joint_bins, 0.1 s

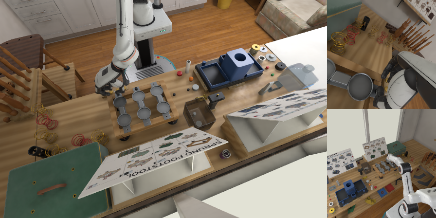R joints 21 38 85 -63 71 86, 619 -357 107, -1 1 -100, -23 -97 0, 13, tips 24 42 153, 25 91 157, 9 62 105, -14 57 94, -30 56 84. Torso joints 516. Base. Camera 1149 -249 798, -44 15 -89, 36 93 -2

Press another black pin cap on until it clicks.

128 128 129 128 127 129 25 128 128 128 128 128 128 128 128 128 128 128 128 128 128 128 128 128 128 128
